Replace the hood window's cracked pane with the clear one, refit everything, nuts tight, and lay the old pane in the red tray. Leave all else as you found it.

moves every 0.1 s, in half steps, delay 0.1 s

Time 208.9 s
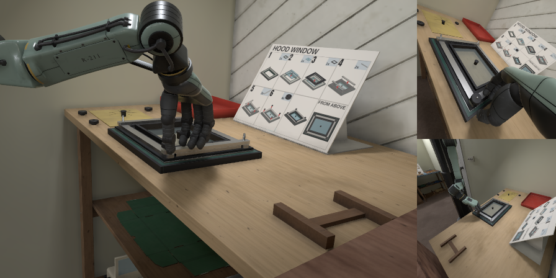C515 R489556447495600503546500589040t520527649i527586650m505585650r484586645e398515424

R432500533
R428500519t505507499m501500500
R442500494
R465500470t500501500
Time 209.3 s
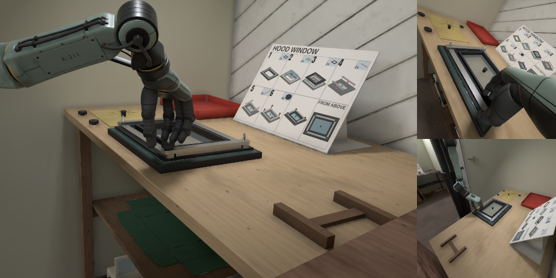C515 R476556454496600502547500589041t520526649i527586650m505585650r484586645e385519426

R512502459
R557502458
R579502458
R574502467m499496499
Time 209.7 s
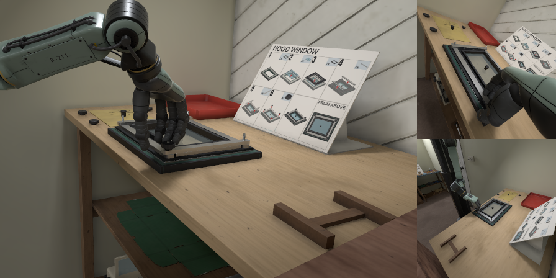C515 R479556447496600503546499589043t520527649i527586650m506591651r484587646e391517424

R530500501496502496500m499495499
R485498533495502489500m499499500
R473498531495500491500
Rm500501500
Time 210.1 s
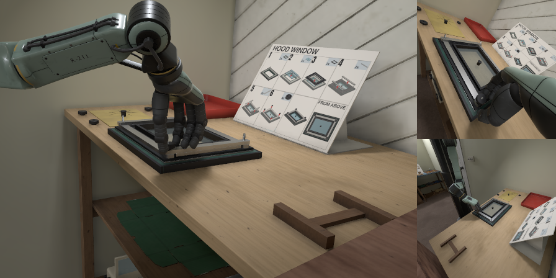C515 R484556447498600501547500589040t520527649i527586650m505585650r484586645e391517424

hold
hold
hold
hold
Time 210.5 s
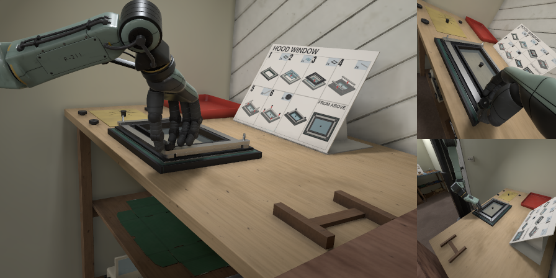C515 R483556449500600500546500589040t520527649i527586650m505586650r484586645e390518425

R498498504
hold
R500500500
hold
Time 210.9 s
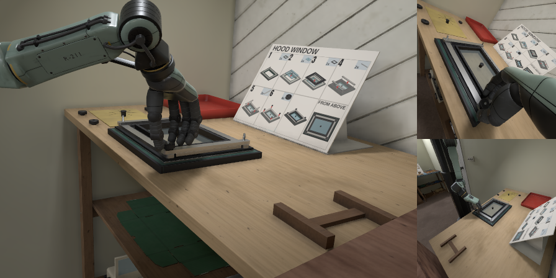C515 R482556449500600500546500589040t520527649i527586650m505586650r484586645e390518425

hold
R528500501504500504500
R548500503505500509500
R514500518503500506500
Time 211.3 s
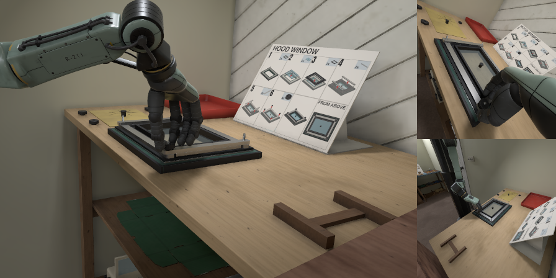C515 R486556449498600502546500589040t520527649i527586650m505586650r484586645e396516424

R461500532
R428498533
R421498524t506506499
R438500496t503504499
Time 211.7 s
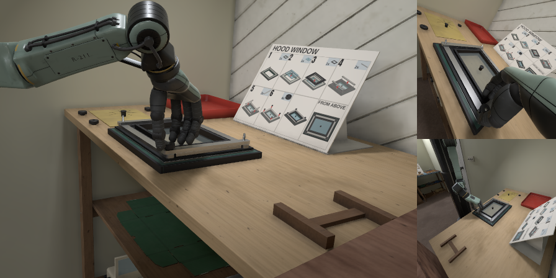C515 R478555455496600502546500589042t518525649i527586650m505586650r484586645e386519426

R465502468t501501500
R514502457
R555502457
R574502461
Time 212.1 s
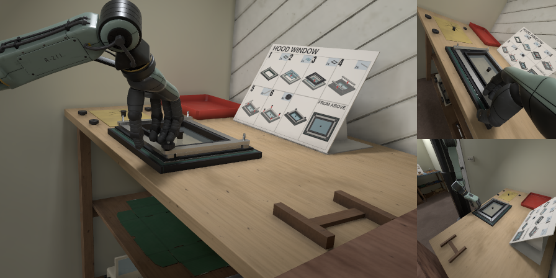C515 R475555449496600503546499589040t520527649i527586650m505586650r484590646e387518425

R577502470
R558500500m500495499
R529498533m500499500
R485498549
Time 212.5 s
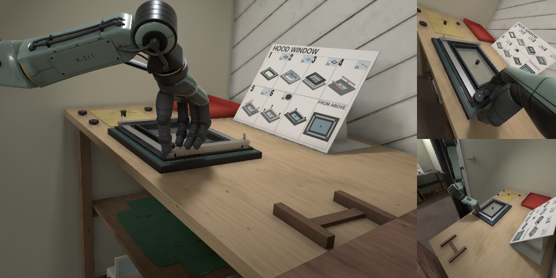C515 R488556445495600503546500589040t520527649i527586650m505586650r484586645e397516423

R449498545
R430500533
R426502520
R442500494
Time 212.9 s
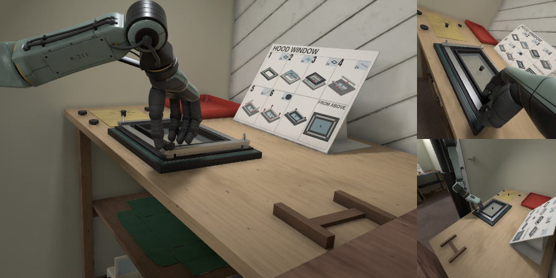C515 R480556454496600502546500589043t518524649i527586650m505586650r484586645e389518426

R465500470
R512502457
R557502458
R579502460
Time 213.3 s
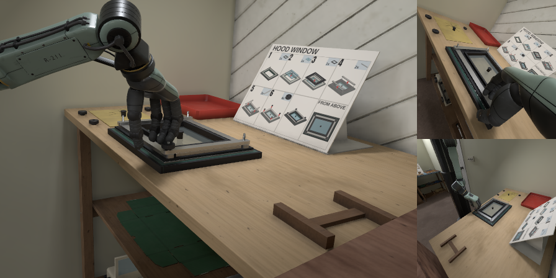C515 R473556450496600503546499589040t520527649i527586650m505586650r484590646e383519425

R580502468
R558498500m500495499
R529496535m500499500
R485498549
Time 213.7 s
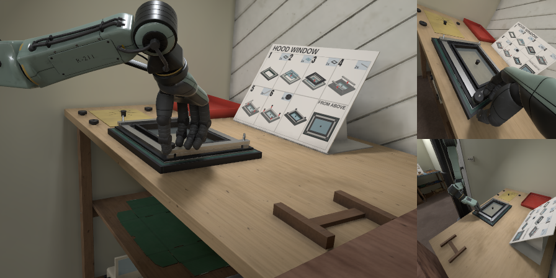C515 R488556445495600503546500589040t520527649i527586650m505586650r484586645e397516423

R449500545
R432500533t502501500
R428500521t506507500
R440500494
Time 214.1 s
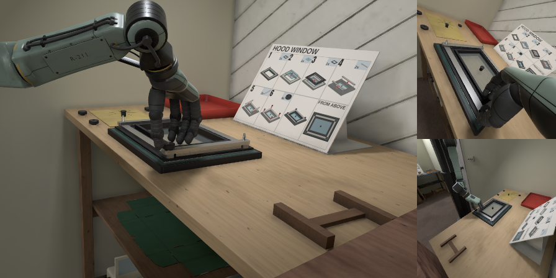C515 R480556454496600502546500589043t518524649i527586650m505585650r484586645e389518426

R465502470t500501500
R512502459
R557500458
R579502460
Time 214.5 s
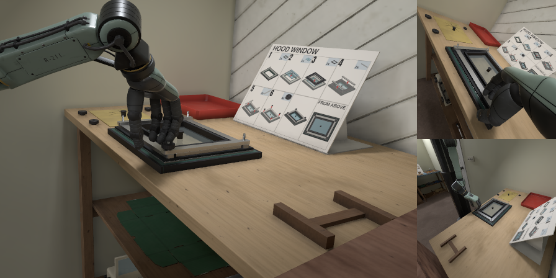C515 R475555449497600503546499589040t520527649i527586650m505586650r484589646e387518425

R574502467
R528500501496502496500m500496499
R483500532495502489500i499496499
R475500532495500491500
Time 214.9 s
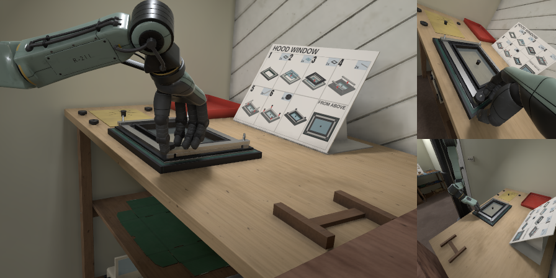C515 R485556446497600502546500589040t519527649i527586650m505586650r484586645e391518425

Ri500500499
R502502500i500501500
hold
hold
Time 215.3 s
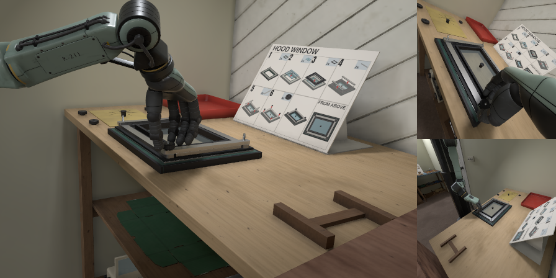C515 R483556449500600500546500589040t519527649i527586650m505585650r484586645e389518425

R498498502
Rt500504500i500497500m500496500r500497500
Rt500506500i500496500m500495500r500495500
Rt500506500i500495500m500495500r500495500
